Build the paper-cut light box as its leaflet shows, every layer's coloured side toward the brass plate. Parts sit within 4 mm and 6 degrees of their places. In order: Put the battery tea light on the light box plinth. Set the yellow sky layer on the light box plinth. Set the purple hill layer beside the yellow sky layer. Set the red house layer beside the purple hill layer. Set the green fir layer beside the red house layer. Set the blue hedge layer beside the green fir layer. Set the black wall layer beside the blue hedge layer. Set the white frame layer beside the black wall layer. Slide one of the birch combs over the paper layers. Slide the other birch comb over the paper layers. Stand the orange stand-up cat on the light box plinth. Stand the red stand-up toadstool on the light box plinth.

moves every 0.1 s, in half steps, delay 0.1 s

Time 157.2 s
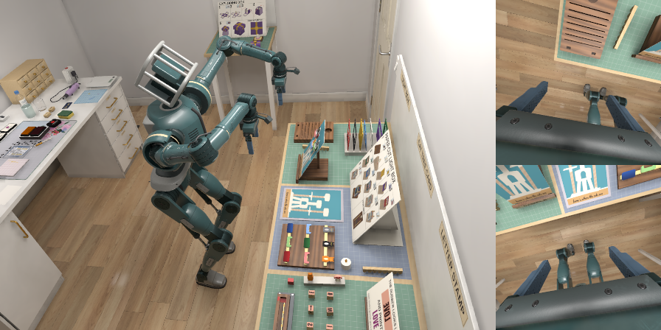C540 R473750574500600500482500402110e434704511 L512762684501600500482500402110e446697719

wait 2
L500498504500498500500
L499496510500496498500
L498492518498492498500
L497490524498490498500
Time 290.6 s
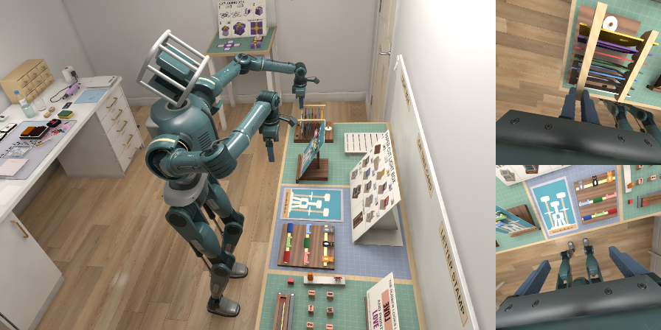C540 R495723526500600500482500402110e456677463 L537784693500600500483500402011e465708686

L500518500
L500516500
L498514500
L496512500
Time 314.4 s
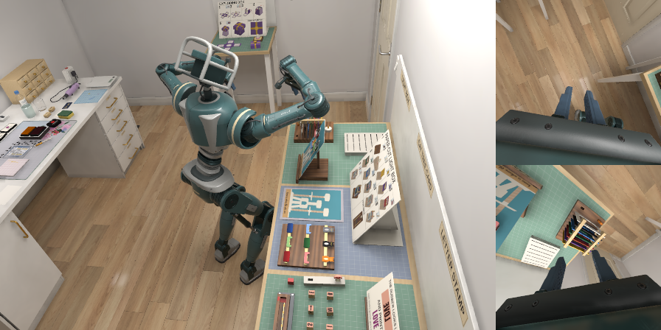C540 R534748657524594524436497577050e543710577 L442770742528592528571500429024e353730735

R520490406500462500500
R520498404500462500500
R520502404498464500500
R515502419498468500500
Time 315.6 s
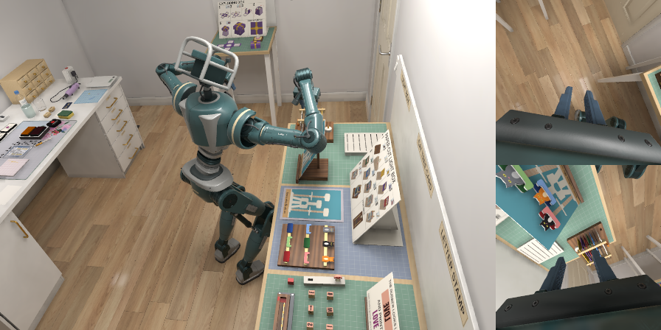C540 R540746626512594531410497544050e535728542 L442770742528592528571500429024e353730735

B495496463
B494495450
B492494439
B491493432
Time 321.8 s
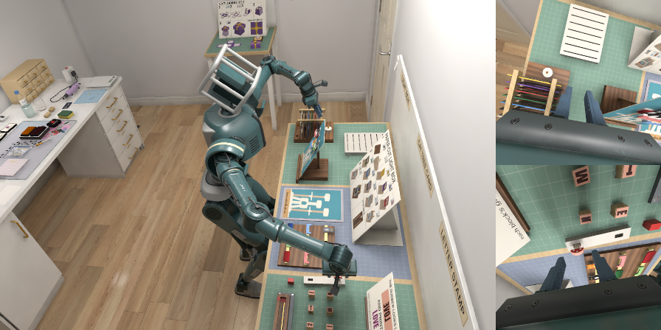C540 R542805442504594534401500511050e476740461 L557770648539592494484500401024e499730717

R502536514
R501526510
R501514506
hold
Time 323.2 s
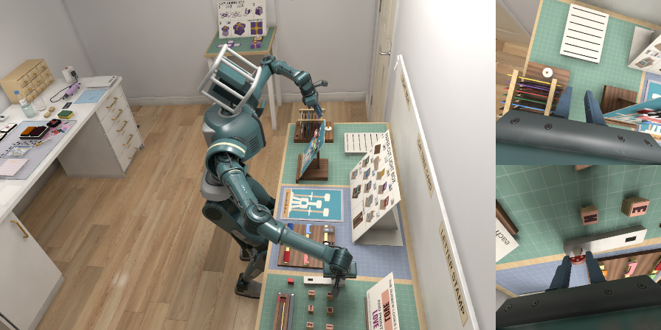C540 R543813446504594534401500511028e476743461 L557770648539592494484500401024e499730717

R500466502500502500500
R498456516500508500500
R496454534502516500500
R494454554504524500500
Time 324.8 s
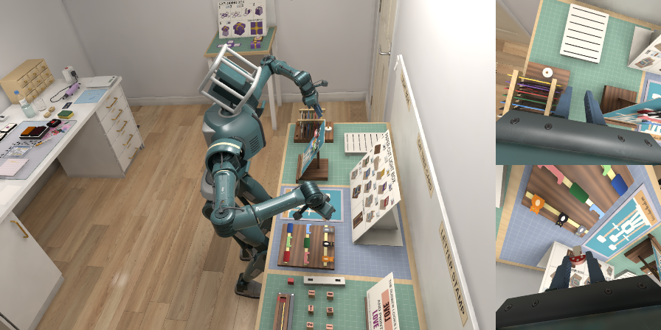C540 R537778493527591531437492577028e450735456 L557770648539592494484500401024e499730717

R490458571506534499500
R494464560506528499500
R495474546504522500500
R497486524502512500500
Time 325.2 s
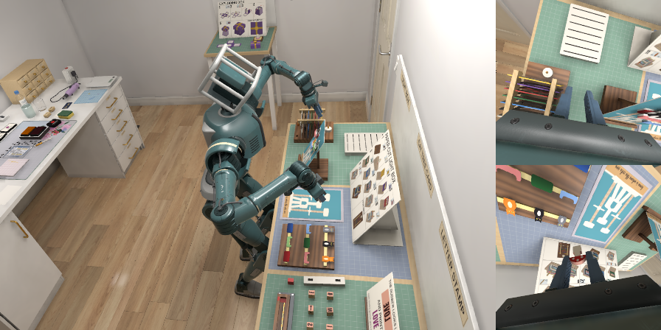C540 R535769508536589527458489590028e452733456 L557770648539592494484500401024e499730717

hold
R500500500
hold
B499500501
B495503507
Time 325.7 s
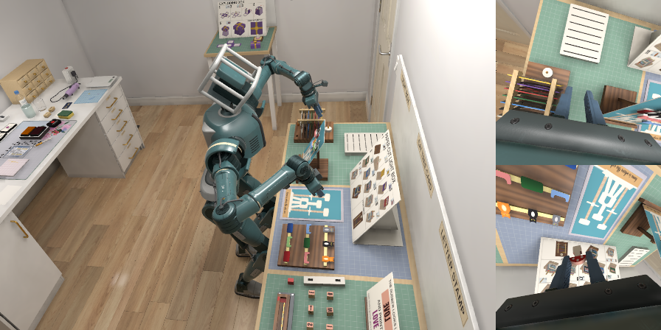C540 R535767511537589526463489592028e453732456 L557770648539592494484500401024e499730717

B487507520
B478513534
B469517547
B462520557
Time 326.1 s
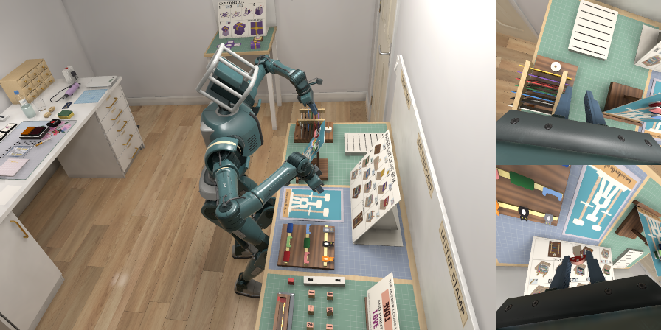C540 R535768520535589528458488590028e456732460 L550771658539592496490500401024e488730723

B456523566
B452525572
B450525575
B450524575
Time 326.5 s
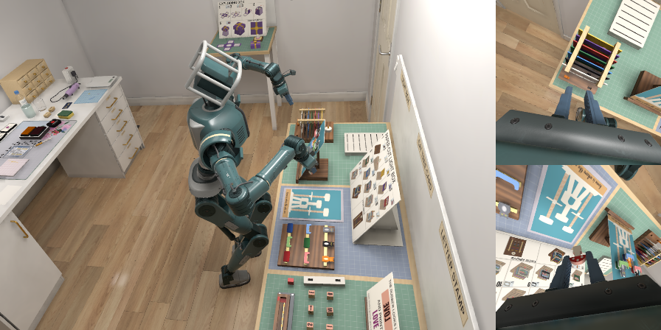C540 R530768550529589534441489580028e464732477 L519771688539592503508500400024e446730741

B452524572
B456522566
B462520558
B469516547
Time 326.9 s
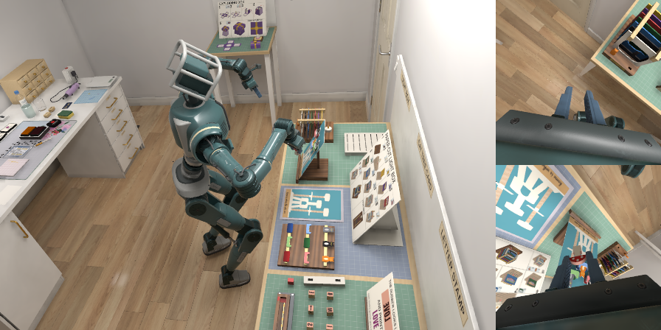C540 R518767582521589540426489566028e469732497 L477770715538592511530500404024e394730750

B478512534
B487507520
hold
hold
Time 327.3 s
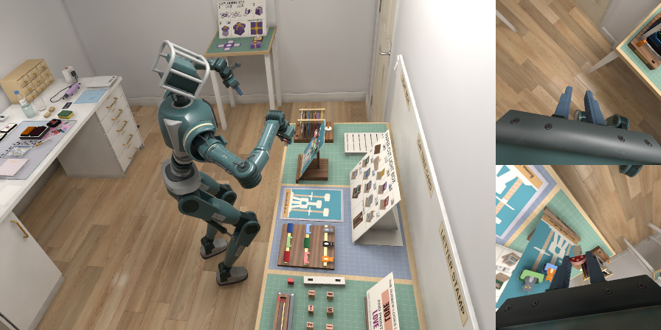C540 R509767597517589542419489557028e470732507 L453770725537592516540500408024e368730751

R505514525502512500500 B500500500
R508526553504524500500
R508534571504530500500
R512540578506534501500
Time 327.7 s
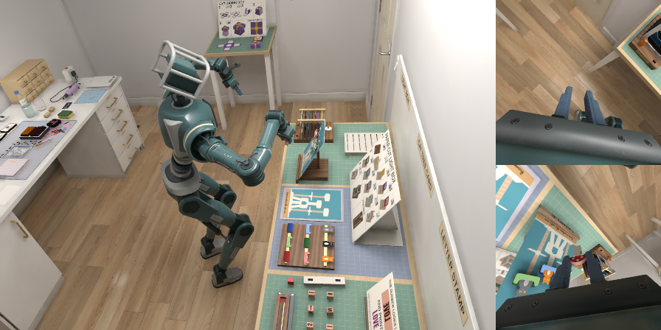C540 R510770603520589541424488564028e474731510 L453770724536592516540500408024e368730751

R514542580506536499500
R513540582506538499500
R511540582506538499500e557490587
R514540580506538499500
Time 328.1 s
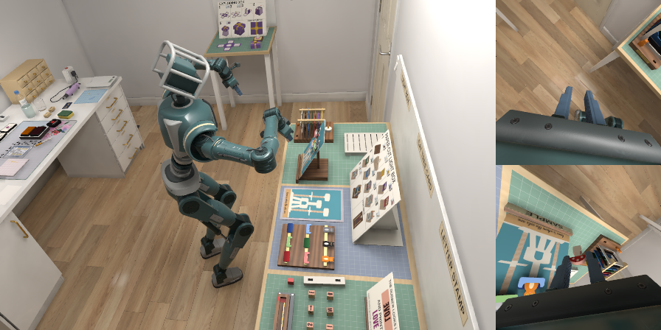C540 R513779620531587538443485581028e487729525 L453770725536592516540500408024e368730751

R514540578506536499500
R512540580506536499500
R512540580506538497500
R512540578506538497500
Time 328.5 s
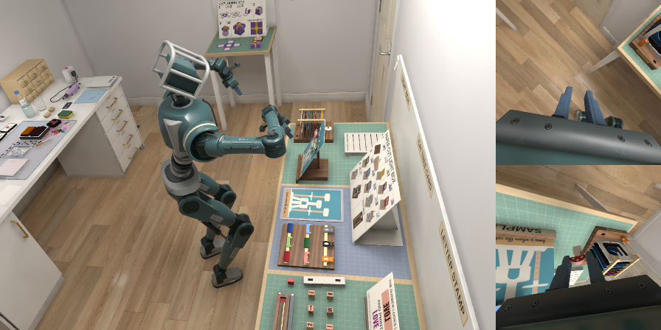C540 R515788637541586532466482592028e497730546 L453770725536592516540500408024e368730751

R512540578506538497500e516518610
R512540578504536496500
R512540578504536496500
R512542574504534496500
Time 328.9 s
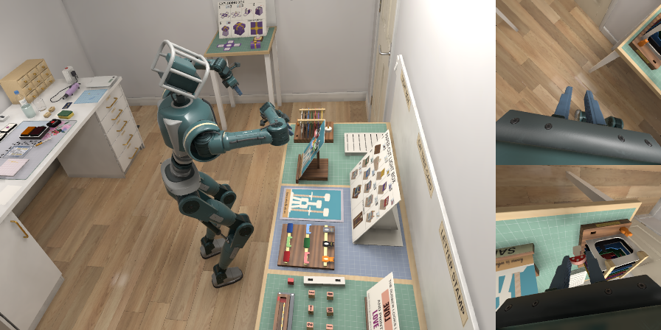C540 R518796654550584522493479597028e502734570 L453770725536592516540500408024e368729751

R518540556504524496500
R522536537502514498500
R516522518502506498500
hold
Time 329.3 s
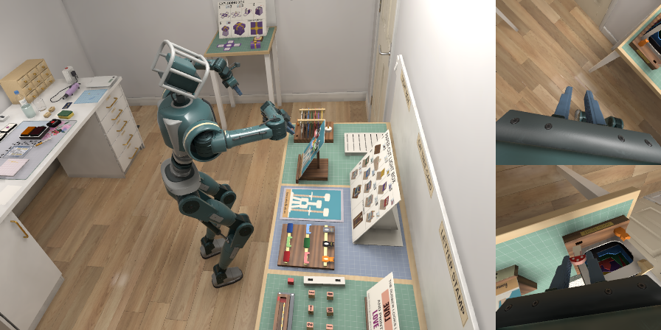C540 R522805666555582514511477597028e499742587 L453771725536592516540500408024e368730751

hold
hold
hold
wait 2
R516510504500500504500
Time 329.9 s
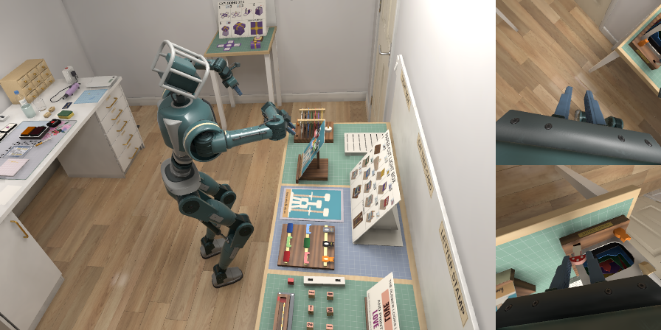C540 R523806667556582514511476596028e499742587 L453770725536592516540500408024e368730751

R528520505499500506500
R520520504
R506516503500500502500
hold
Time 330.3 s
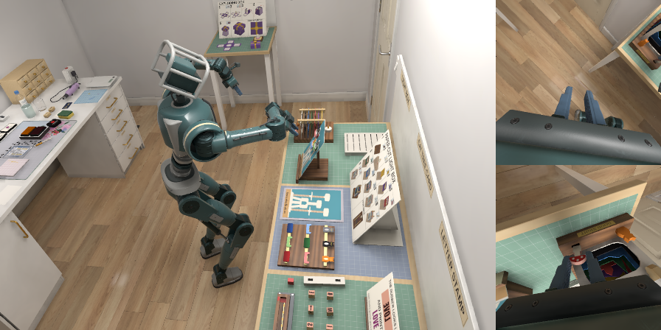C540 R526809668553584514512477596028e499744588 L453770725536592516540500408024e368730751

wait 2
R500504500
R500502500
R496502500
R492502497
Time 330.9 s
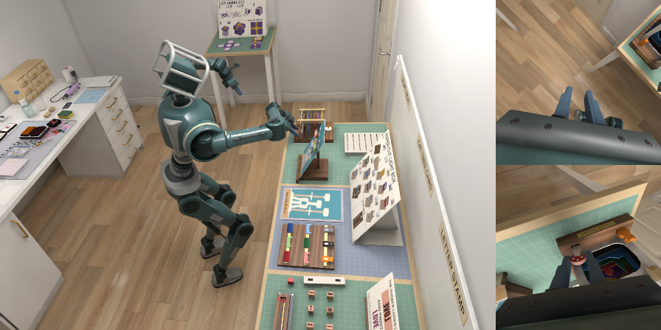C540 R526809668553584513512477597028e499744588 L453771725536592516540500408024e368730751

R492502495
R499502494500500502500
R502504498491502511500
R506506501482504520500
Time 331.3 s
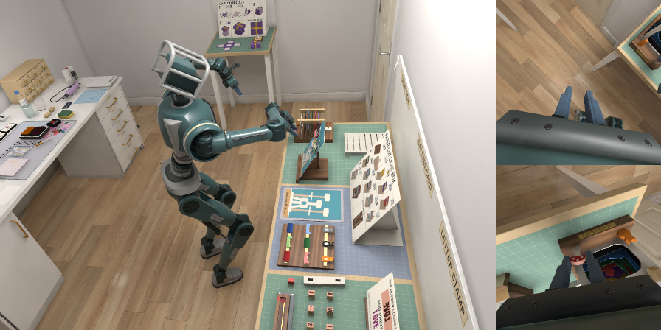C540 R525809668552584514512477597028e499744588 L453770725536592516540500408024e368730751

R506510503477504524500
R506510503479502524500
R506510503484500522500
R504510500486500517500
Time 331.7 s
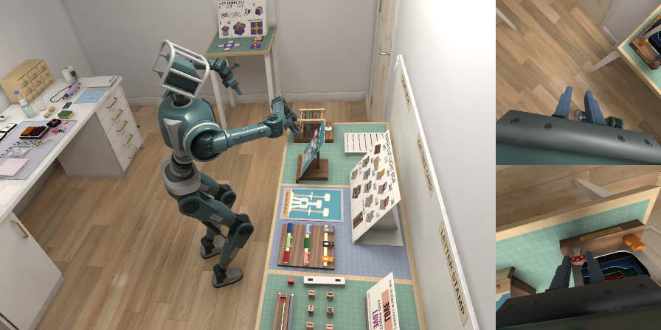C540 R527811669537593499517494598028e497745595 L453770725536592516540500408024e368730751

R502510500491500509500
R502510500
hold
hold
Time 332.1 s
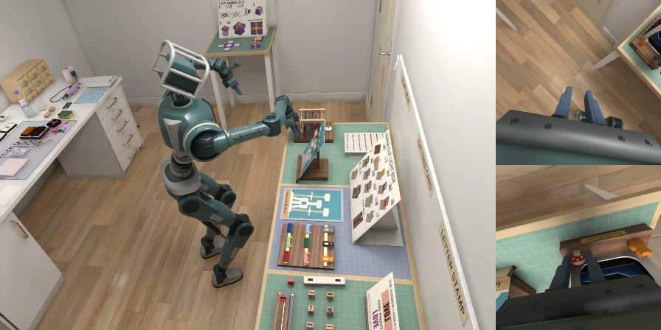C540 R527813669531595495517500599028e495746600 L453770725536592516540500408024e368730751

hold
R500500498500500500510
hold
R500500500
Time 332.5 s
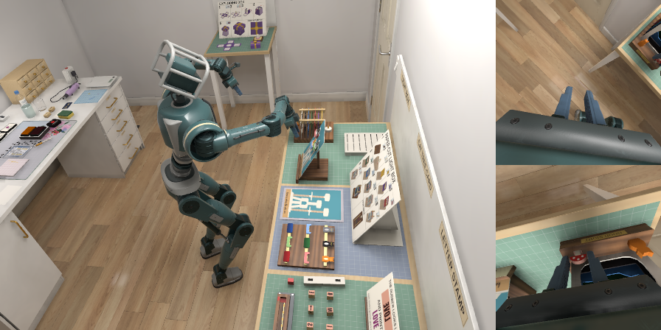C540 R527813669531595495517500599038e495746600 L453770725536592516540500408024e368730751

hold
R496488502
R488466503
R480442502
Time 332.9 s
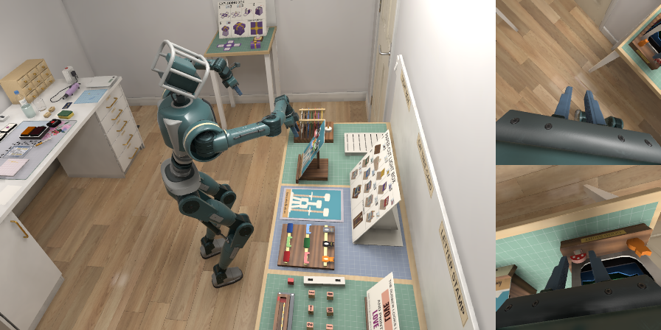C540 R527811669531595495517500599038e495746600 L453770725536592516540500408024e368730751

R470428501
R460422496
R455422489
R452426483e506454483
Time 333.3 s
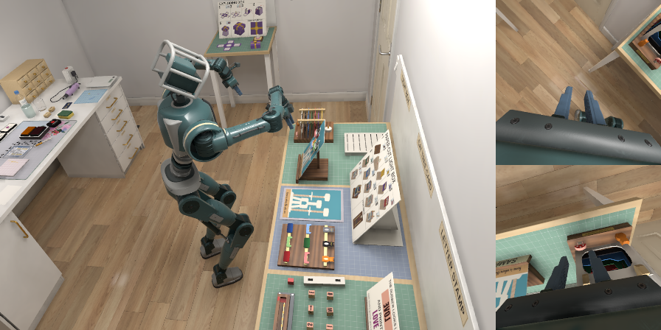C540 R520796668531595495516500599038e496738597 L453770725536592516540500408024e368730751

R450432481e504456480
R456440481e502462484
R465452486500502502500
R479470492
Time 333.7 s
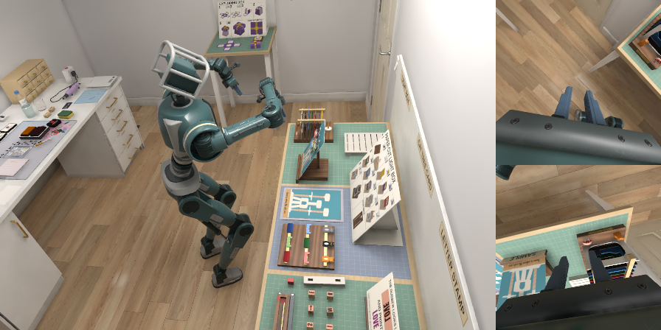C540 R510782664531595495516500599038e497729593 L453770725536592516540500408024e368730751

R490488497
hold
hold
hold
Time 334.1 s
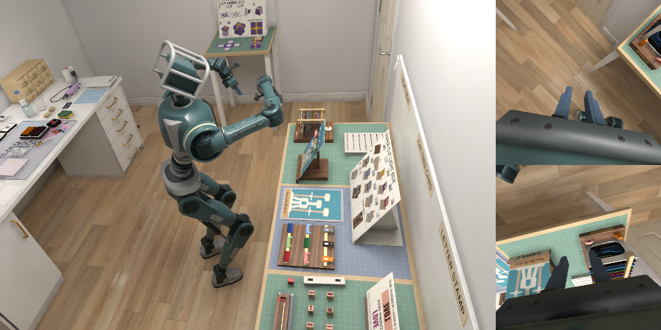C540 R508779664531595494517500599038e497727592 L453770725536592516540500408024e368730751

hold
hold
hold
hold
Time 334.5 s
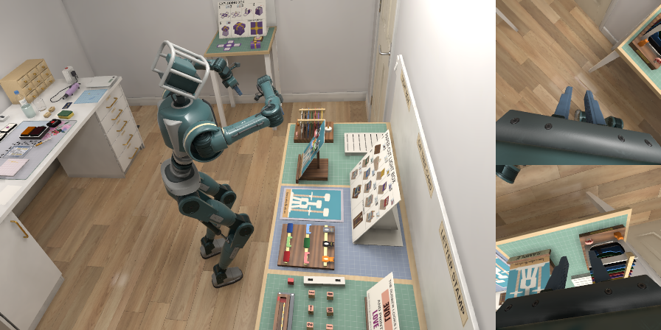C540 R508779664531595494517500599038e497727592 L453770725536592516540500408024e368730751

hold
hold
hold
hold
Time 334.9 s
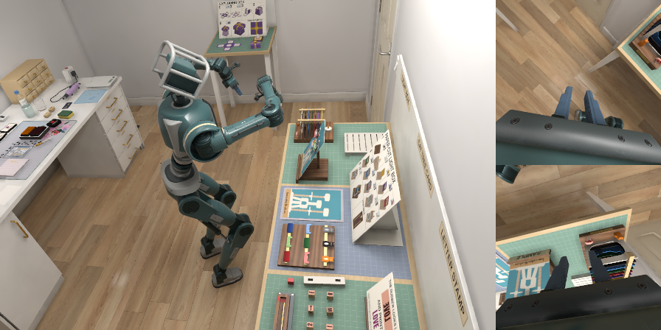C540 R508779664531595494517500599038e497727592 L453770725536592516540500408024e368730751

done
